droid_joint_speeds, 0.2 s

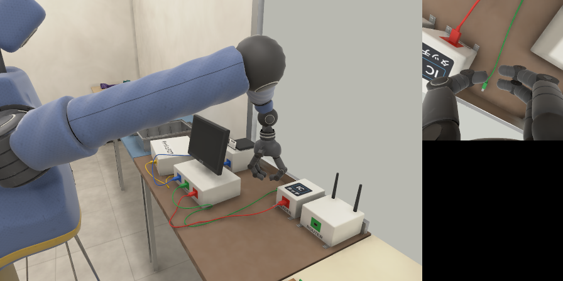R joints 112 25 -125 88 -69 17 35, 871 -196 91, 2 -7 -100, -43 90 -7, 18, tips 0 -21 159, 15 19 160, -15 19 160. Torso joints 636. Base. Camera 159 -929 658, 48 80 -37, 86 -52 0

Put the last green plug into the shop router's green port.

[-0.26, -0.41, -0.08, -0.74, -0.07, 0.03, 0.24, 0.88, 0.000, 0.000, 0.000, 0.000, 0.000, 0.000, 0.000, 0.000, 0.000, 0.010, 0.000, 0.000, 0.00]
